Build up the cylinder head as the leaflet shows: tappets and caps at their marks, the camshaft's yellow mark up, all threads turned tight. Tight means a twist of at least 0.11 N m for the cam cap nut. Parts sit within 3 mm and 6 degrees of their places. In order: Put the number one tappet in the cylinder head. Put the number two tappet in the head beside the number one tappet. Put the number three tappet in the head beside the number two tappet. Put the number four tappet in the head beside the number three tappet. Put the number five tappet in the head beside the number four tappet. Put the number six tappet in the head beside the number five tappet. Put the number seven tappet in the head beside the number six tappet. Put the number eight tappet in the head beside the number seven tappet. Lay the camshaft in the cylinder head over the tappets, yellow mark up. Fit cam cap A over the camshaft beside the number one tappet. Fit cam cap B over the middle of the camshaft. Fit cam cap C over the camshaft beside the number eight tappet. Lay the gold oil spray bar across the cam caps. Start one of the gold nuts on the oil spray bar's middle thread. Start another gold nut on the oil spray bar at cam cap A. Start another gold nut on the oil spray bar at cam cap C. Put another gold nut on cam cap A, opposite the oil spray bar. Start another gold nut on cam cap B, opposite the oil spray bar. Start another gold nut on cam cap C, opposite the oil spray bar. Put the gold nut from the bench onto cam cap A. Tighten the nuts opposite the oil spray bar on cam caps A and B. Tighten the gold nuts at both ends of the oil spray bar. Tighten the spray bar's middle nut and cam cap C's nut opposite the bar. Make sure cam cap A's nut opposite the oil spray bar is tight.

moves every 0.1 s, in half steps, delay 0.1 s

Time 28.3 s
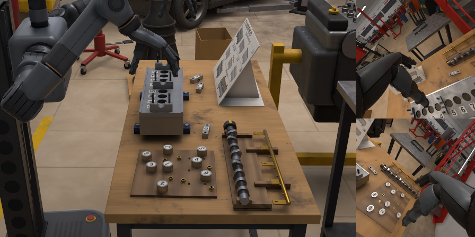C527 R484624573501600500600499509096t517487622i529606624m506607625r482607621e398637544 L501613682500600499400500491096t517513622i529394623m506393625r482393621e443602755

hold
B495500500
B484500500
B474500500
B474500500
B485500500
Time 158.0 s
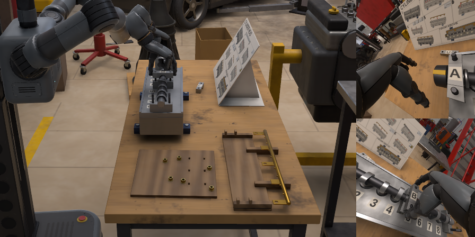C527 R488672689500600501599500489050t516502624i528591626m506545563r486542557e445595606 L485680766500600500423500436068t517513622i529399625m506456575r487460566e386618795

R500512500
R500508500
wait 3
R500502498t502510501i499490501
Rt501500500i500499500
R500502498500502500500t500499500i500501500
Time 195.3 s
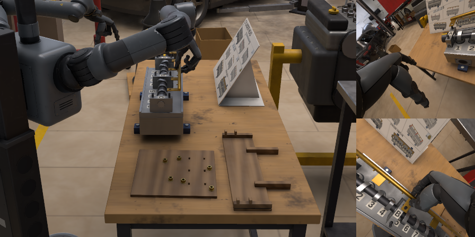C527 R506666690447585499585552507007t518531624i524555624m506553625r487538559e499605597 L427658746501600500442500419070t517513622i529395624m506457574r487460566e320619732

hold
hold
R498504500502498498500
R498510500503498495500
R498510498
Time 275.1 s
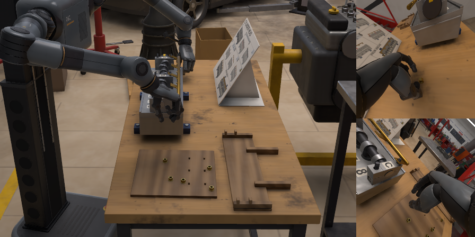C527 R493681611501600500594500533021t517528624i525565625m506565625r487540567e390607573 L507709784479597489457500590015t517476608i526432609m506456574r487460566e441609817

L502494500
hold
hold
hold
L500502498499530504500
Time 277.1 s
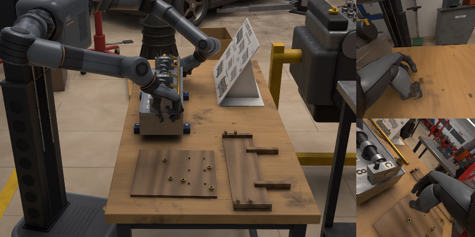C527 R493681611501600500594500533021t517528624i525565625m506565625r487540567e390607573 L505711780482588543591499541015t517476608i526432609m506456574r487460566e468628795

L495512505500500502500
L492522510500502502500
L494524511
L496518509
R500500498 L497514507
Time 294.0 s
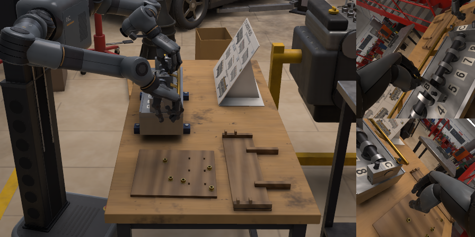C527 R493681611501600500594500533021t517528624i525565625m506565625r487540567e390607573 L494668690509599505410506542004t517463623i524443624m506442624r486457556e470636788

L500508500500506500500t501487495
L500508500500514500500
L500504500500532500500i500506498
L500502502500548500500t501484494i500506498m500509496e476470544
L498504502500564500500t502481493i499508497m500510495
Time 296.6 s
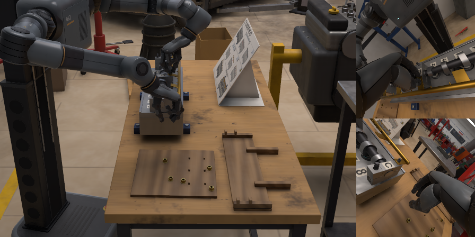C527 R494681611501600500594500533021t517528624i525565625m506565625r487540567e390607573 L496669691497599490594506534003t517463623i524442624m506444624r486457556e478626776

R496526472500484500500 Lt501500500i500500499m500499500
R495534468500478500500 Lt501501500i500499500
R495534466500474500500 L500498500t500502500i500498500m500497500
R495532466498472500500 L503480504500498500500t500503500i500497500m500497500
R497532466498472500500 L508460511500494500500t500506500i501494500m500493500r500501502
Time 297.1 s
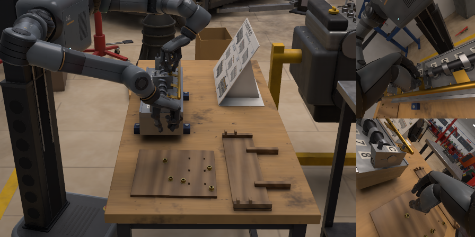C527 R492689603500600500587500550021t517528624i525565625m506565625r487540567e391609573 L496667690498599490594506534007t517465623i525441624m506442623r486457556e478625777

R497534466500472500500 L528460535502482500500t500506500i500495501m500494501r500501505
R497534468500472500500e521518502 L551470561502468500500m500495501r500501505
R496530472500476500500 L571482579502456500500i500498501r500501506
R498522478500484500500 L580490590504446501500r500501505e469474559
R498512488498492500500 L581492594506438501500r500501504
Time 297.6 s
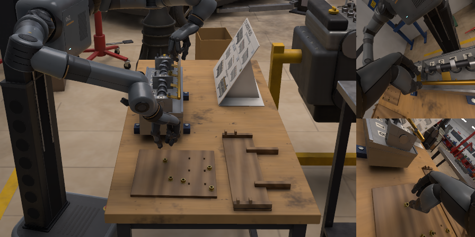C527 R492698594500600500573500569021t517528624i525565625m506565625r487540567e395614573 L508659705501600491581505558020t517471623i525435625m506435624r487459563e473620789

R499502494 L580492592506434501500
R498500498500500500500 L582496589504434501500r500500501
L582498589504436501500r500500501
L579500588504440501500
L576500580502446502500e489486517
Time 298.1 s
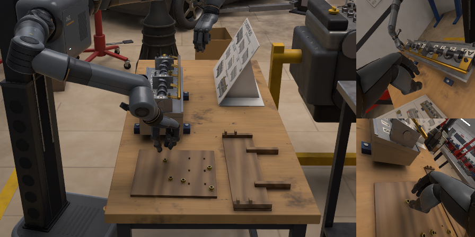C527 R491699593500600499571500570021t517528624i525565625m506565625r487540567e396614573 L531658730502600497532502595020t517471623i525435625m506435624r487460566e466616799

R500500498 L566502570502456502500
L553500560502468502500
L540500545502478500500
L531500530502486500500
L518500517502492500500
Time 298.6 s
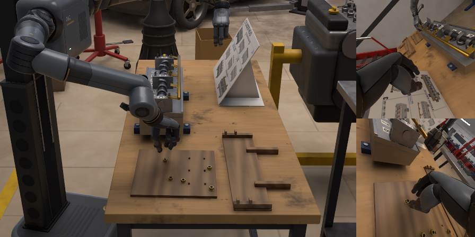C527 R491699593500600499571500570021t517528624i525565625m506565625r487540567e396614573 L546658746501600499500501600020t517471623i525435625m506435624r487460567e466615799

hold
hold
hold
R502516502 L498500500
R502534502
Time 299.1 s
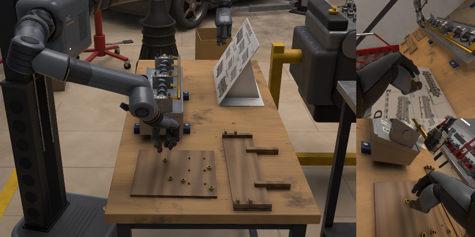C527 R491699593500600499571500570021t517528624i525565625m506565625r487540567e396615573 L548658748501600499497501600020t517471623i525435625m506435624r487460567e466615799

R500542502
R500538500 L500500500
R500530500
R498522500
R500512500
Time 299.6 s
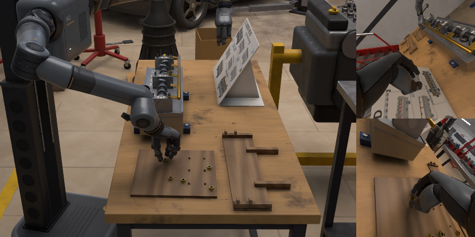C527 R492709593500600499571500570021t517528624i525565625m506565625r487540567e398619574 L548658748501600500497500600020t517471623i525435625m506435624r487460567e466615799

hold
hold
hold
R498500498t500506500i499494500m500494500
hold
R500502500i499494500m500494500 L500500498
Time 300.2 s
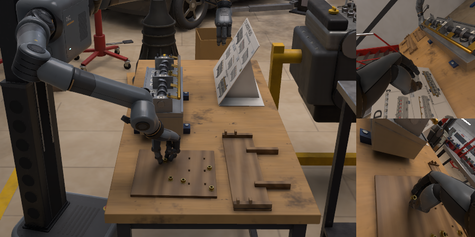C527 R491710593500600499571500570012t517532624i525561625m506561625r487540567e398620574 L547658748501600500497501600020t517471623i525435625m506435624r487460567e466615799

R500502500t500504500i500496500m500496500
Rt501507498i500495498m500496498r500500499
Rt502517494i499490496m500492496r500500497
Rt503522491i499488495m500489494
Rt502518492i499491496m500491495r500500497
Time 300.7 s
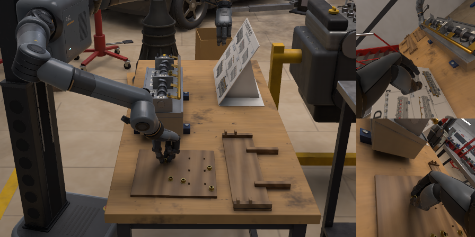C527 R492710593500600499571500570004t517537623i524557624m506558624r487540564e398620574 L547658748501600500497501600020t517471623i525435625m506435624r487460567e466615799

R500498500t502517493i499490496m500490495r500500497
R500476500500498500500t501516494r500500497
R500450502500496500500t502517493i499489496m500489494r500500497
R499424506500492500500e489464498
R501408514500486498500t502517494m500489495r500501497e491460498
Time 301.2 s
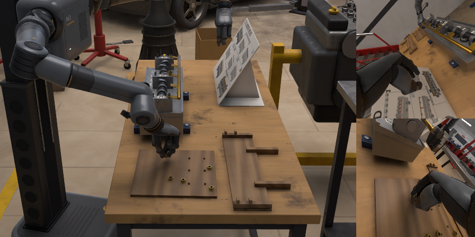C527 R491700594500600499569500573003t517538622i524557624m506558624r487540560e396615573 L548658747501600500497500600020t517471623i525435625m506435624r487460567e466615799

R502396530500478498500e492464500 L498498502
R502392549500474500500e498464502
R502398567500472500500t502515495i499491497m500490495r500501498 L500500502
R502408581502470498500t502514495i499492497
R501424596502466498500t502513495m500491495r500501499
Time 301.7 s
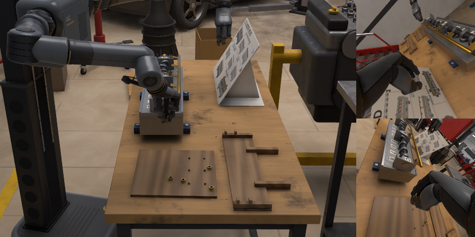C527 R492673608503600499549499587003t516537623i524557624m506558625r487542557e396607574 L547658748501600500497501600020t517471623i525435625m506435624r487460567e466615799

R501436604502466500500t502512496i499493498m500492496
R503448612502466500500t502511496r500501500
R503458616502464498500e561504516
R502468620502462498500e568500523
R502476620502462498500t501510496
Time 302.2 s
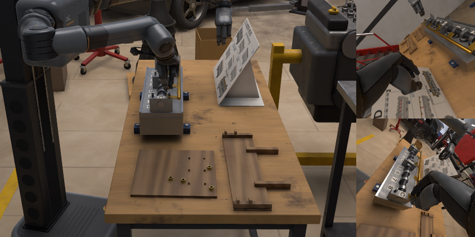C527 R493659639504600501517498598004t517537622i524557625m506558625r486543557e410607577 L547658748501600500497500600020t517471623i525435625m506435624r487460567e466615799

R502482620502462498500 L500500498
R503486622502462498500
R503492622502462498500t501513496e585514554
R503496622504462497500t502514496i499492497m500492496e582510563
R503500624504464497500t502515496e582514573
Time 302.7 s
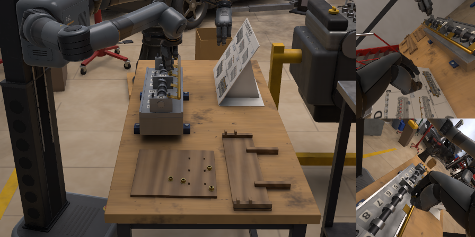C527 R494656673505600504481497598004t516537622i524556625m506557624r486543557e433610591 L548658747501600500497500600020t517471623i525435625m506435624r487460567e466615799

R501504624502464500500m500491496e577516584
R501506624504464497500t502513496m500492496e574510593 L500500502
R501508624504466497500t501511496i500493497m500493496e565512599
R503508622504468497500t501509497i500495498m500494497e555512607
R502514620502470500500t501507497m500495497e546512615 L498500498
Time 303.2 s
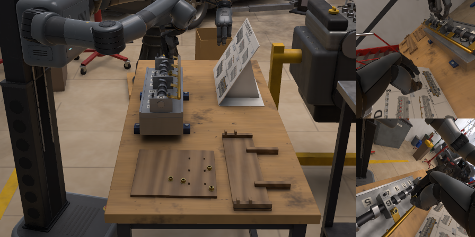C527 R495658707504600507450496586004t516536623i524556624m506558624r486543557e452614617 L548658748501600500497500600020t517471623i525435625m506435624r487460567e466615799

R501514616502474500500t501507498e534510617
R500516610502476498500t501508497m500494497e521508614
R501516596504480497500t502511497i500494498m500493497e512504606
R500514580502484498500t502513496i499493498
R500510559502490498500m500492496
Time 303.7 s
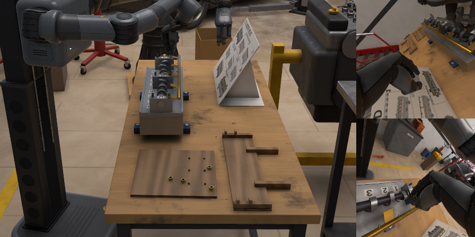C527 R496663735503600509432495574004t517537623i524557625m506558624r486543557e457616648 L548658748501600500497501600020t517471623i525435625m506435624r487460567e466615799

R501508543502494500500i499492497
R501504522502496500500t501511496i499493497m500492496
Rt501510497m500493497
Ri500494498
hold
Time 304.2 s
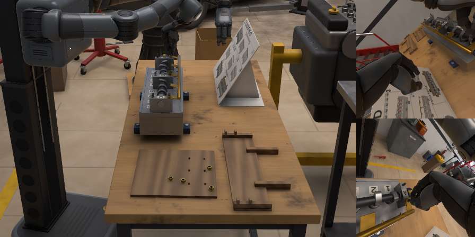C527 R496664741503599510430495571004t516536623i524556624m506558624r486543557e457616655 L547658748501600500497501600020t517471623i525435625m506435624r487460567e466615799

hold
R502506498500502500500
R502512500t501510497 L500500502
R500514500t501509497m500494497
R500512500i500495498
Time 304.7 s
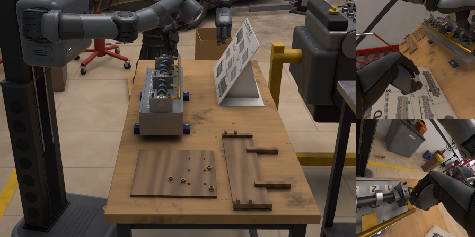C527 R496666741503599510430495572004t516536623i524556625m506558625r486543557e457617655 L548658748501600499497501600020t517471623i525435625m506435624r487460567e466615799

R500512498
R500512500
R498508500
hold
Rt502510497i500494498m500493497
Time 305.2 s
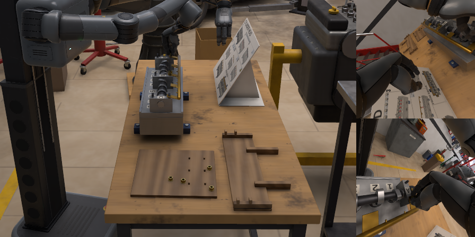C527 R496668741503599510430495572004t516536623i524557624m506558625r486543557e457619655 L548658748501600499497501600020t517471623i525435625m506435624r487460567e466615799

hold
hold
R502502500
R502506500
R500508498500506500500 L500500498
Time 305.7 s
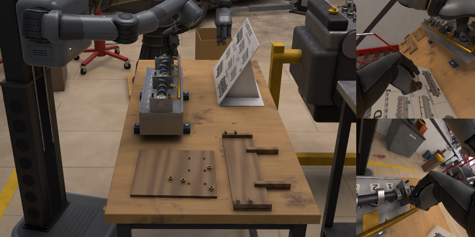C527 R496669741503599510430495572004t517536623i524557624m506557625r486543557e457619656 L548658748501600499497501600020t517471623i525435625m506435624r487460567e466615799

R500506498500514500500
R500504498500532498500e505496454
R500504498500550498500
R500504498500564500500e501482426
R500504500500574502500t500509497i500495498m500495497
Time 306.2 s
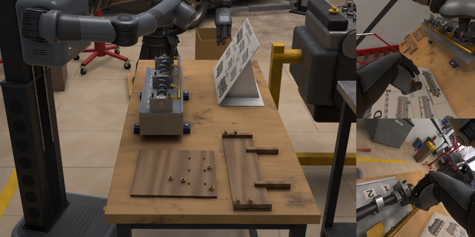C527 R496669741507599508460495591004t517536623i524556624m506557625r486543557e457617642 L547658748501600499497501600020t517471623i525435625m506435624r487460567e466614799

R500504500500574500500e498446449
R500504500500568500500
R502504500500560500500t502511497m500493497
R502504500500552500500t502513496i500494498m500492496
R502502500500546500500t502514495i500493498m500492496
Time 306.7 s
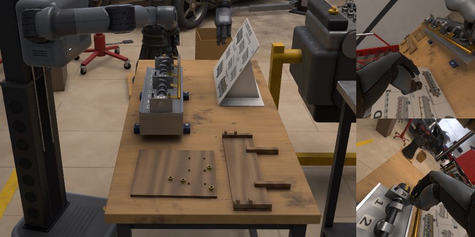C527 R496669741511599503518495598004t516536623i524556624m506558624r486543557e456602635 L547658748501600499497501600020t517471623i525435625m506435624r487460567e466615799

R502502500500544502500
R502502500500546500500t502513496
R502502500500548500500t502512496i500494498
R502502502500556500500
R502502502500568500500t502511497e505514525
